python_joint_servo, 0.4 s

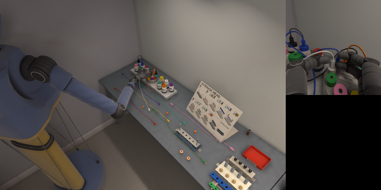R joints 6 43 -24 82 29 -17 132, 880 -663 130, 92 -36 -14, -36 -93 6, 16, tips 0 -20 158, 15 19 160, -15 19 160. Torso joints 925. Base. Camera -709 -1126 1402, 67 24 -70, 23 -97 -10
arm.servo_j([0.099, 0.748, -0.417, 1.425, 0.512, -0.297, 2.311])
arm.gripper.move(0.016)
arm.move_thumb(0.000, -0.020, 0.158)
arm.move_index(0.015, 0.019, 0.160)
arm.move_middle(-0.015, 0.019, 0.160)
torso.move(0.925)
base.move(0.000, 0.000, 0.000)

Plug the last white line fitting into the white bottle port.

arm.servo_j([0.031, 0.847, -0.405, 1.592, 0.443, -0.480, 2.257])
arm.gripper.move(0.018)
arm.move_thumb(0.000, -0.021, 0.158)
arm.move_index(0.015, 0.020, 0.160)
arm.move_middle(-0.015, 0.020, 0.160)
